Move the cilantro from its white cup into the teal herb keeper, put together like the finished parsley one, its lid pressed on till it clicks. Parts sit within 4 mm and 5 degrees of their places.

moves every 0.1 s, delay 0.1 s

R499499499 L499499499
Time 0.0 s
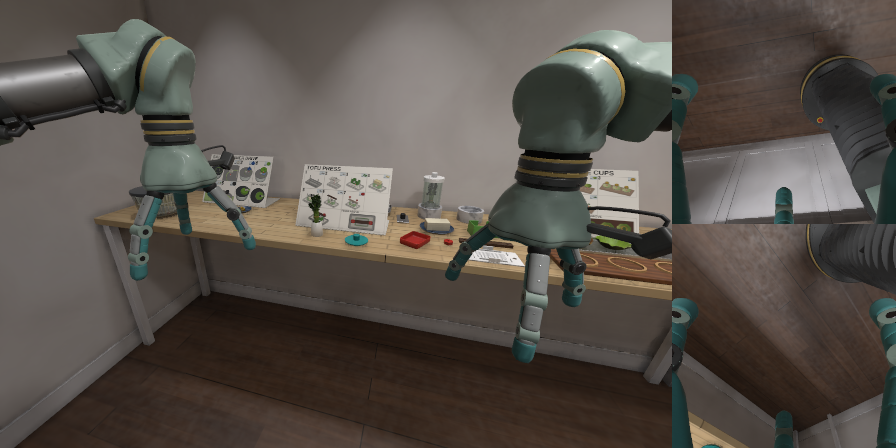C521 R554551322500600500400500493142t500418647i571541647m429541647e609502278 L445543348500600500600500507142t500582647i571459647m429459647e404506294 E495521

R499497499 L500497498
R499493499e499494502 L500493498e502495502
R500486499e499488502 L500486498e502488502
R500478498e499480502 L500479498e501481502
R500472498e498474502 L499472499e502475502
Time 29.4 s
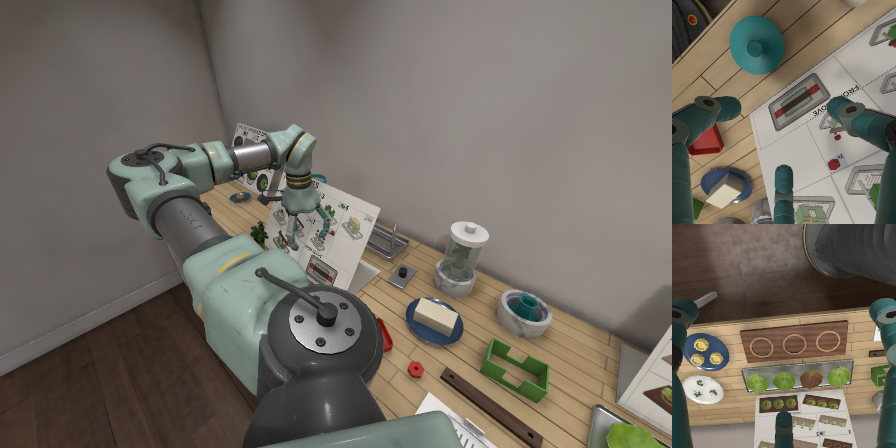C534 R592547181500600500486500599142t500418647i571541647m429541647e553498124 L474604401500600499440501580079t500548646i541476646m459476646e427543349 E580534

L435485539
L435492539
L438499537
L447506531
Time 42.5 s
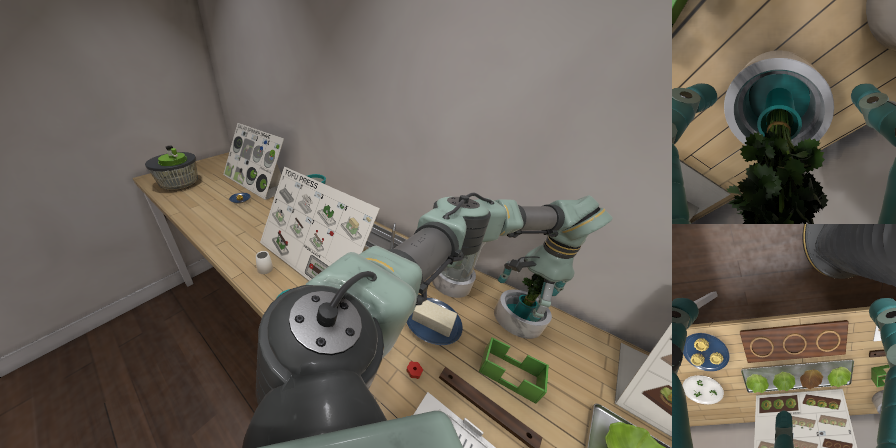C534 R591547181499600500486500599142t500418647i571541647m429541647e552498123 L623632367500600502440498580120t500568647i559466647m441466647e553568353 E580534

hold
L498497499
L498488499
L498478499
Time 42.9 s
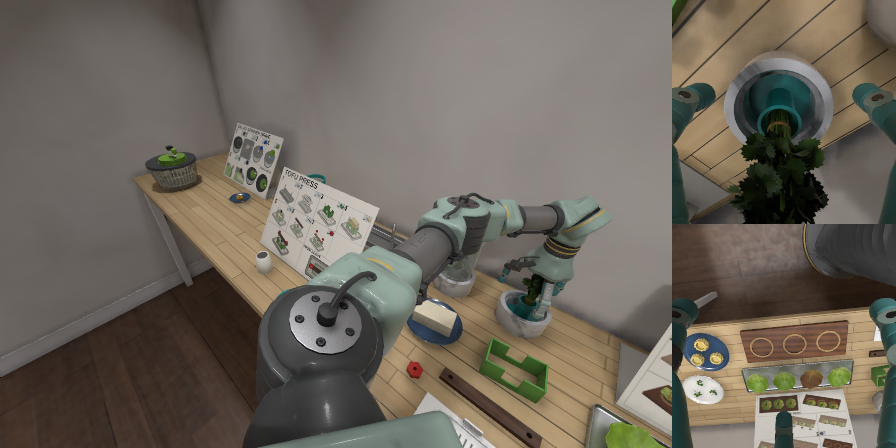C534 R591547181499600500486500599142t500418647i571541647m429541647e552498123 L623632367500600502440498580121t500569647i559466647m441466647e553567353 E580534

L498467499
L498460499
L498452499
L498446499
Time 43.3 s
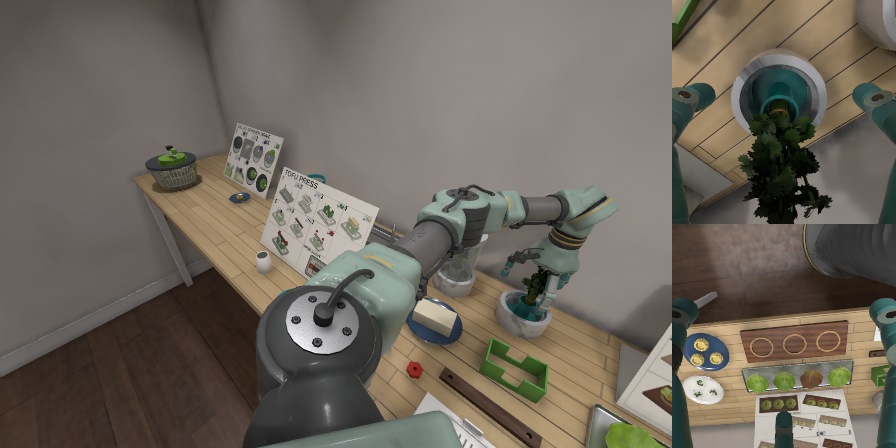C534 R591547181499600500486500599142t500418647i571541647m429541647e552498123 L623623367500600502440498580121t500569647i559466647m441466647e553562355 E580534

L497442499
L494442502
L481446509
L468452516499500500500
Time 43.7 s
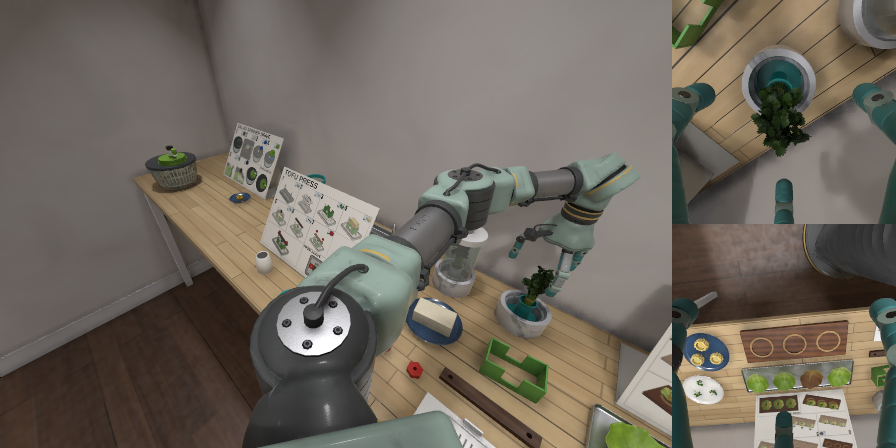C534 R591547181499600500486500599142t500418647i571541647m429541647e552498123 L622606367500600502440498580121t500569647i559466647m441466647e551552356 E580534

L456456523
L451459526498500500500
L451459527
L454459525
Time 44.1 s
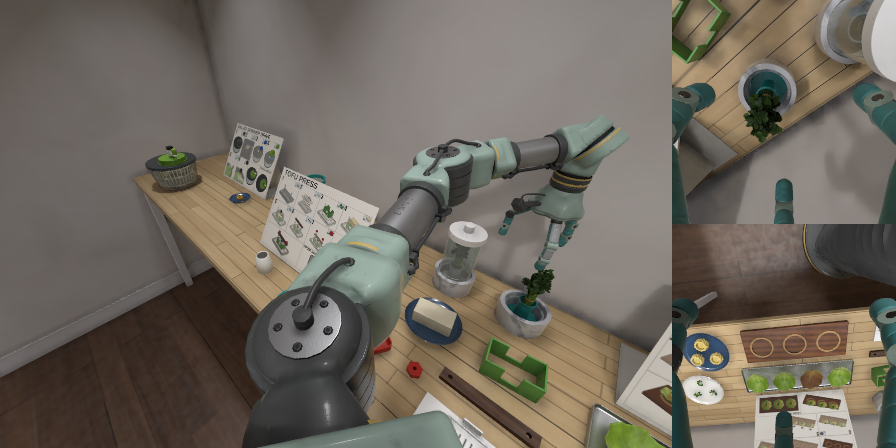C534 R591547181499600500486500599142t500418647i571541647m429541647e552498123 L610593374501600501440499580121t500569647i559466647m441466647e539545364 E580534

L462463520499500501500
L471469514
L482479507
hold
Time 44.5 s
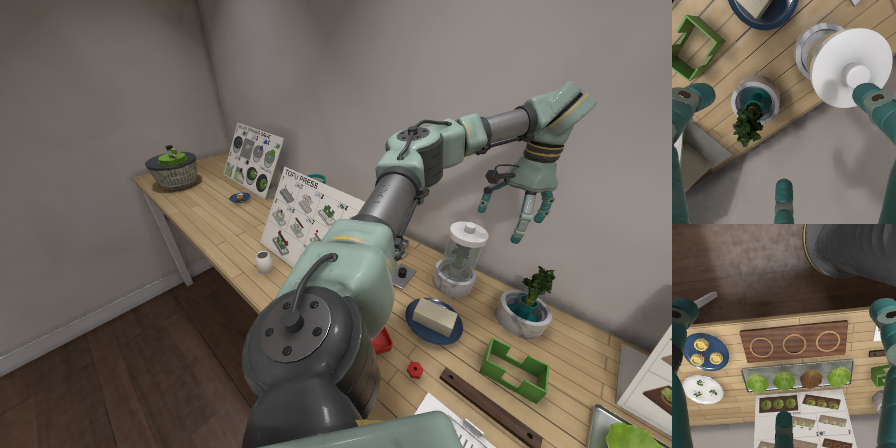C534 R592547181500600500486500599142t500418647i571541647m429541647e552498123 L600583381500600500440500580121t500569647i559466647m441466647e533541367 E580534

hold
L498498499500500500500
hold
hold
hold
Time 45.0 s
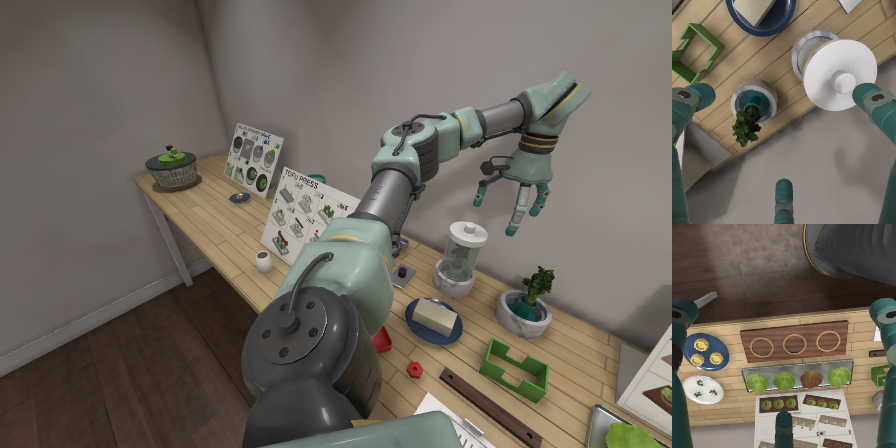C534 R592547181499600500486500599142t500418647i571541647m429541647e552498123 L598580382500600500440500580121t500569647i559466647m441466647e531539367 E580534

B498503500
L499498499 B494508500
B489513499
B485519499
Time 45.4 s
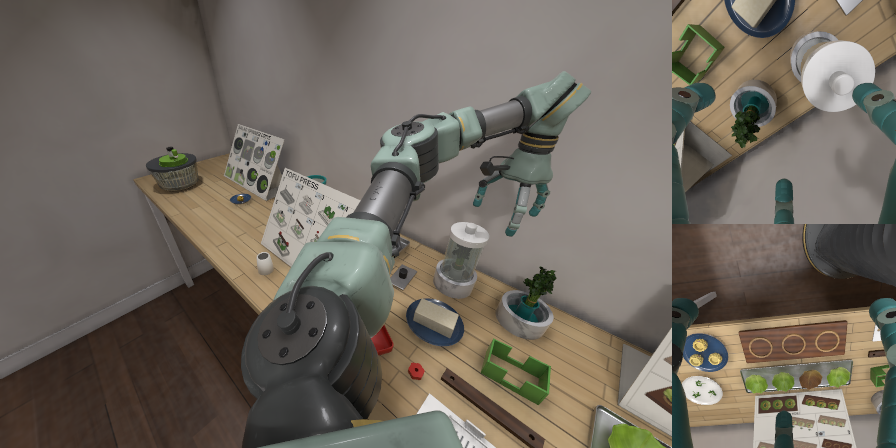C533 R591548181499600500486500599142t500418647i571541647m429541647e552498124 L598580382500600500440499580121t500569647i559466647m441466647e530539368 E580534

B480525499
B476530498
B472534498
B469539498
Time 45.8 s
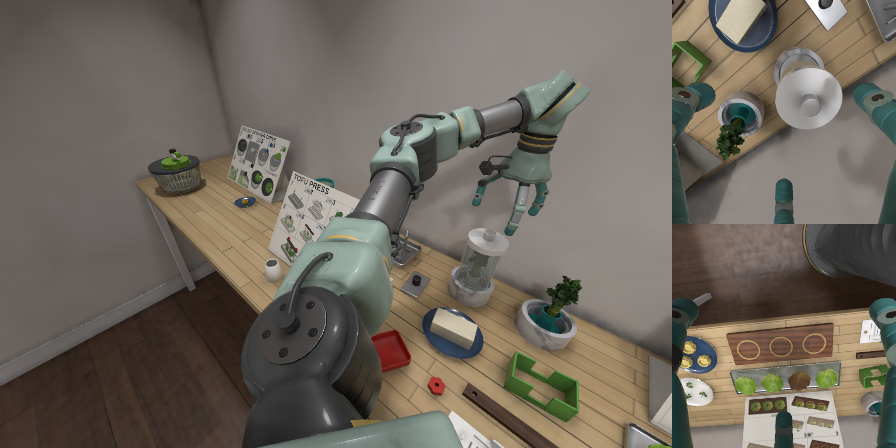C534 R591547181500600500486500599142t500418647i571541647m429541647e551498123 L598580382500600500440500580121t500569647i559466647m441466647e530539368 E580534

B466544498
B463547497
B460550497
B458553497
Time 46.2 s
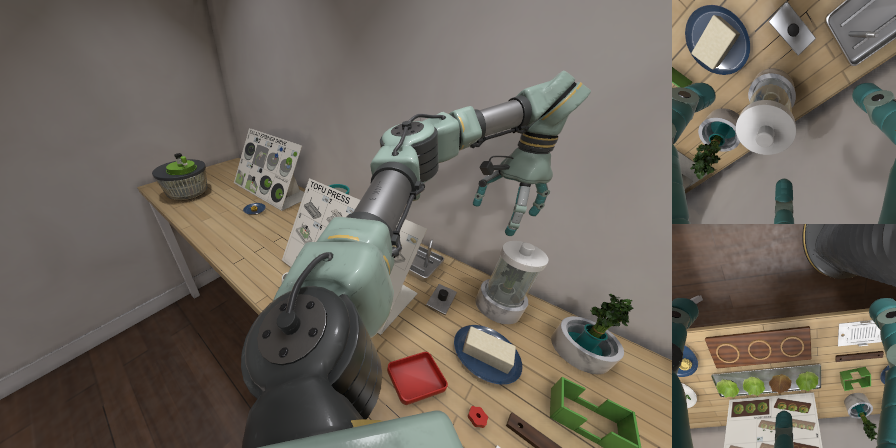C534 R591547181499600500486500599142t500418647i571541647m429541647e551498124 L598580382500600500440500580121t500569647i559466647m441466647e530539368 E580534

B456556497
B454558497
B453559497
B453559497
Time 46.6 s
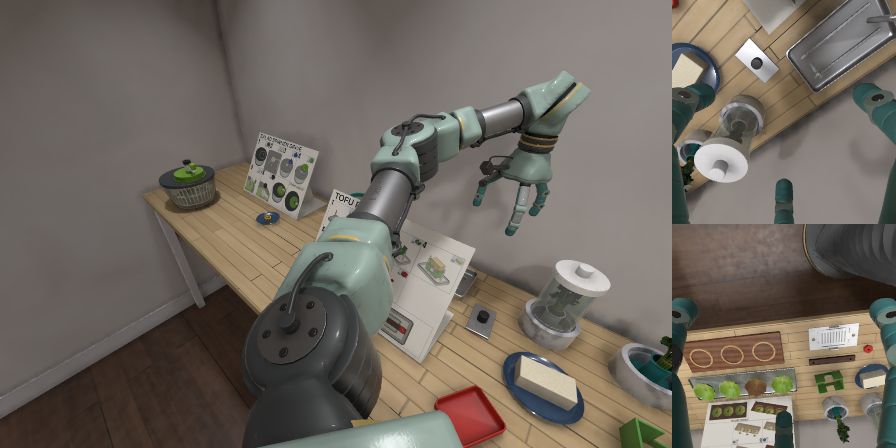C534 R591547181499600500486500599142t500418647i571541647m429541647e552498123 L598580382500600500440500580121t500569647i559466647m441466647e531539368 E580534

B453559497
B454559496
B455558496
B456556497
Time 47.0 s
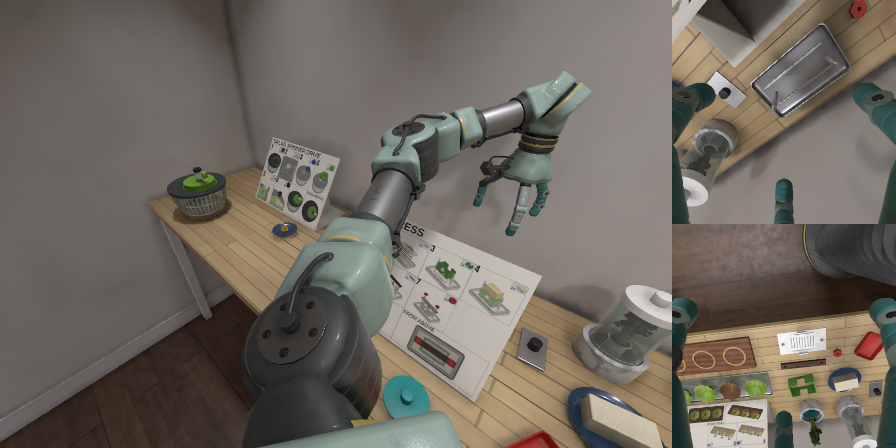C534 R592547181500600500486500599142t500418647i571541647m429541647e556498121 L598580382500600500440500580121t500569647i559466647m441466647e534539365 E580534

B457554497
B459552497
B462549497
B465545498
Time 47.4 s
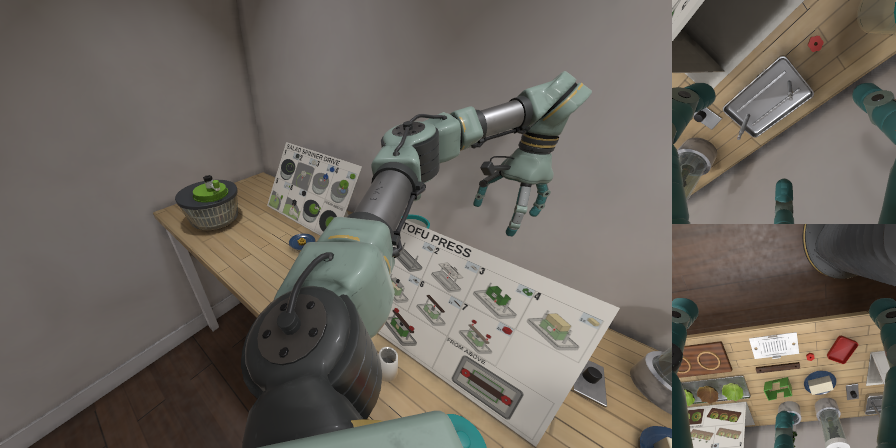C534 R592547181500600500486500599142t500418647i571541647m429541647e553498123 L598580382500600500440500580121t500569647i559466647m441466647e532539367 E580534

B468540498
B471536498
B475531498
B479526499
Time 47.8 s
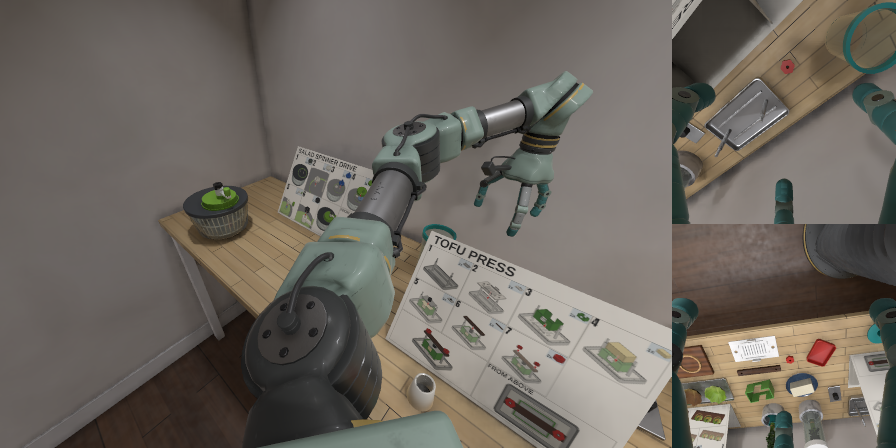C534 R592547181500600500486500599142t500418647i571541647m429541647e555498121 L599580381500600500440500580121t500569647i559466647m441466647e534539365 E580534

B483521499
B488515499
B493509499
B497504500
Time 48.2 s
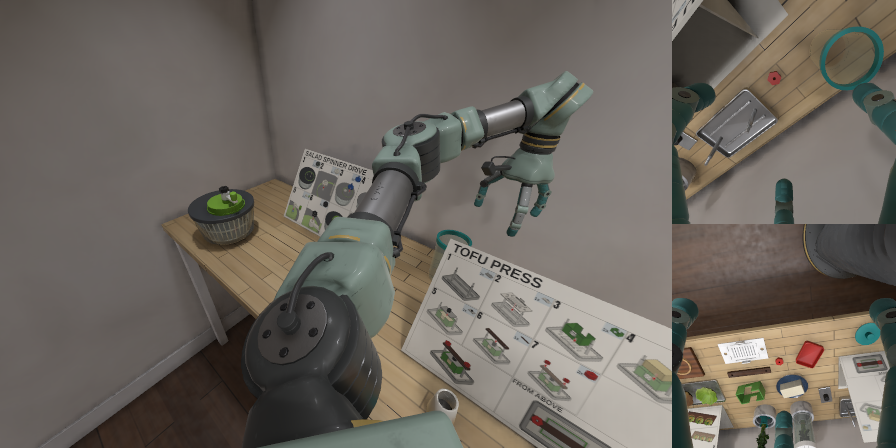C534 R592547181500600500486500599142t500418647i571541647m429541647e554498122 L599580381500600500440500580121t500569647i559466647m441466647e533539366 E580534

hold
hold
hold
hold
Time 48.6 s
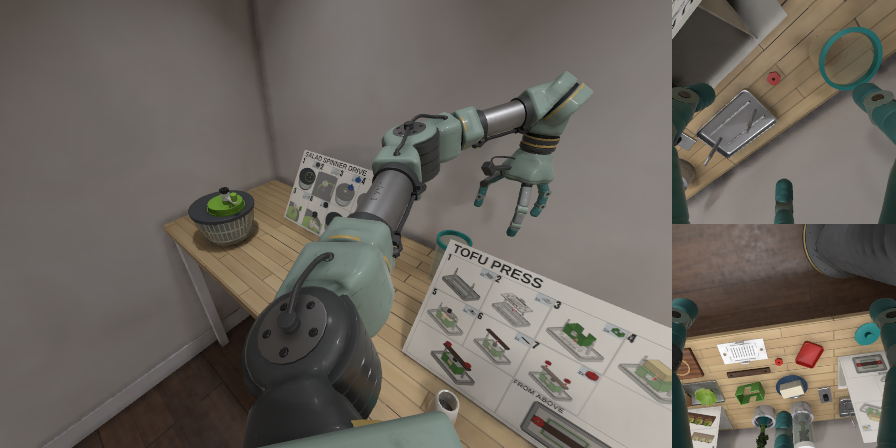C533 R592547181499600500486500599142t500418647i571541647m429541647e552498124 L598580382500600500440500580121t500569647i559466647m441466647e531539368 E580534

hold
hold
hold
hold
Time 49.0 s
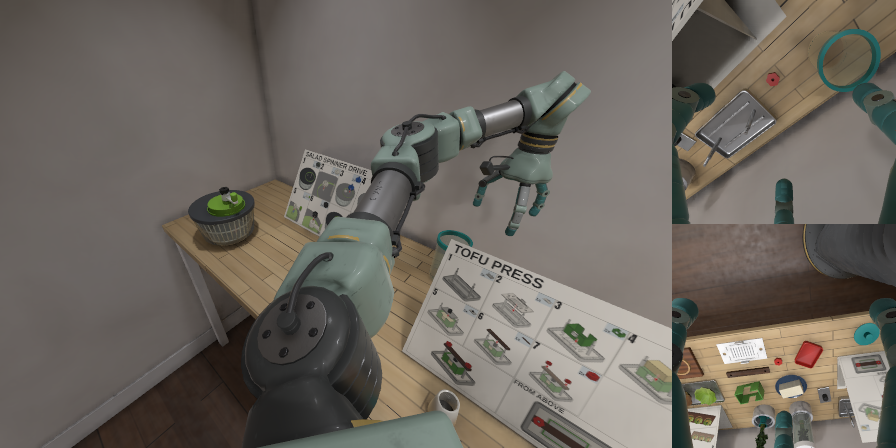C534 R592547181500600500486500599142t500418647i571541647m429541647e552498123 L598580382500600500440500580121t500569647i559466647m441466647e531539367 E580534

hold
hold
hold
hold
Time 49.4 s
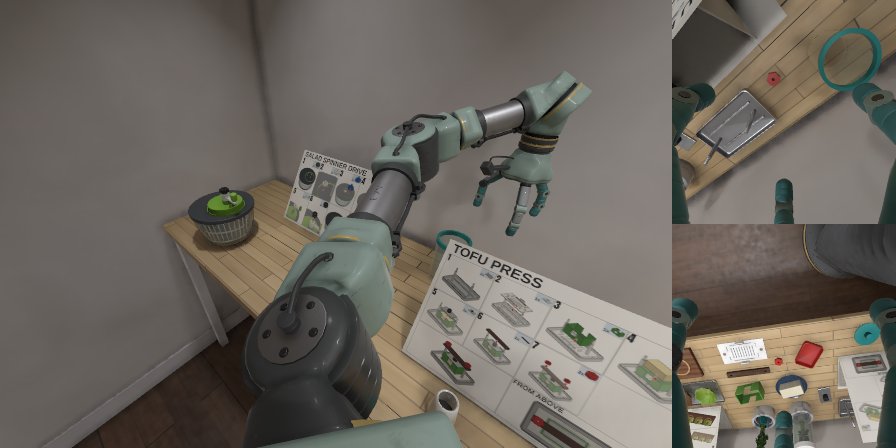C534 R592547181499600500486500599142t500418647i571541647m429541647e552498123 L598580382500600500440500580121t500569647i559466647m441466647e531539367 E580534

L496507504
L493517511
L489530521
L485538530
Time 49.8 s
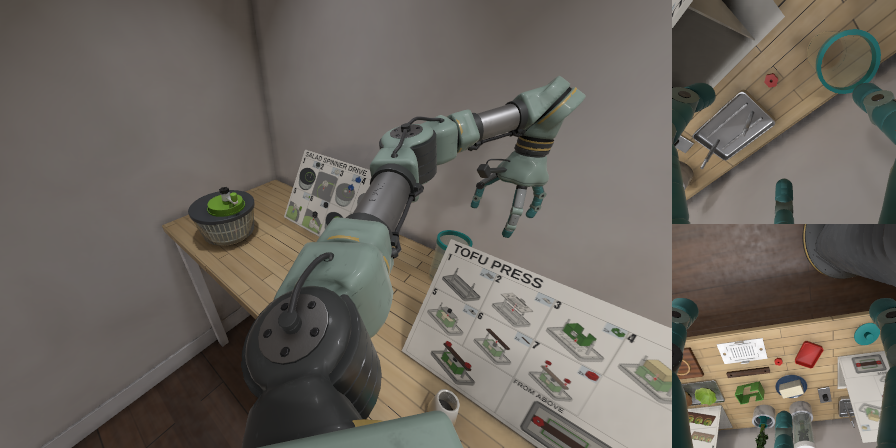C534 R592547181500600500486500599142t500418647i571541647m429541647e552498124 L597585385500600500440500580121t500569647i559466647m441466647e530542368 E580534

L481543537
L480545540
L479544542
L479541540
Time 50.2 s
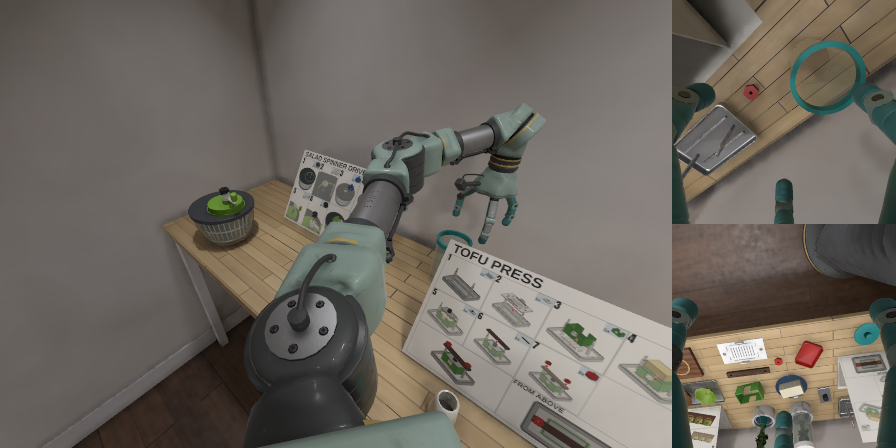C534 R592547181500600500486500599142t500418647i571541647m429541647e552498123 L592599397500600500440500580121t500569647i559466647m441466647e527548370 E580534

L482533534
L485525527
L490515516
L494507508
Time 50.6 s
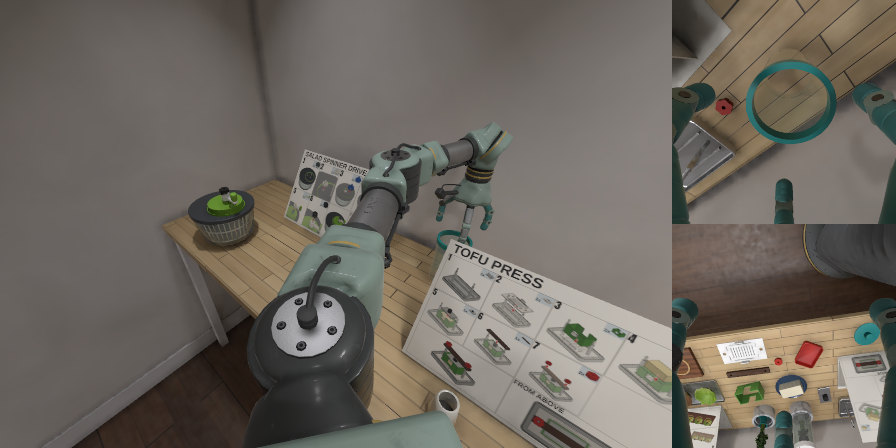C534 R592547181499600500486500599142t500418647i571541647m429541647e552498123 L588608407500600500440500580121t500569647i559466647m441466647e527553371 E580534

hold
hold
hold
hold
hold
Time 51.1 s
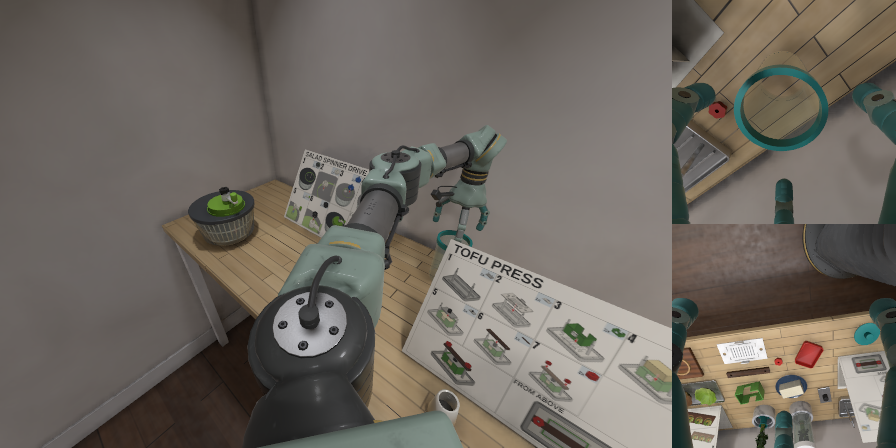C534 R592547181499600500486500599142t500418647i571541647m429541647e552498123 L587609408500600500440500580121t500569647i559466647m441466647e526553371 E580534

hold
L500498498
hold
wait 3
L499509497t500497500m501501500
